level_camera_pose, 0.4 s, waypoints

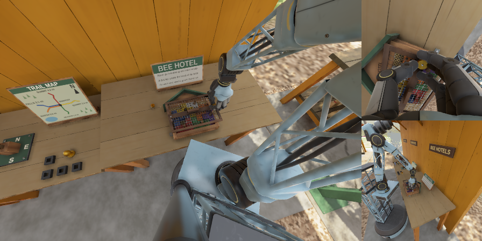R 207 617 390, 3 100 -3, 55 -4 -83, 21, tips 0 -21 174, 30 -3 172, 0 23 179, -30 -3 172. Base. Camera 760, 0 91 41, 100 0 0
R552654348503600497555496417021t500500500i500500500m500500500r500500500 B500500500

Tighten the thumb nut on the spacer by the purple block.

R552654347501600495529495404003t500520491i500499500m500478492r500499500
